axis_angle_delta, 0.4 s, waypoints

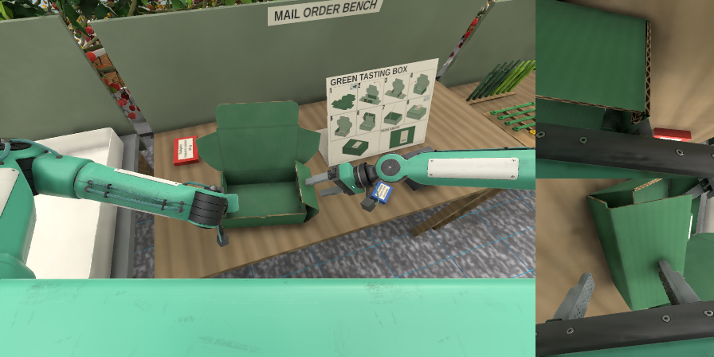R 478 -151 82, 14 76 -63, -5 64 76, 79. L 458 139 32, 54 4 -84, -8 100 0, 8. Base. Head 0 55. Camera 124 -2 637, 57 0 -82, 0 -100 0

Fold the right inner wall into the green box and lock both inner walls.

right position: -0.2 2.7 0.3; rotation: -0.33 -0.64 -0.69 1.4; gripper: 7.9
left position: 0.0 0.2 -1.0; rotation: -0.15 0.94 0.30 0.6; gripper: 0.5
base: 0.0 0.0 0.0
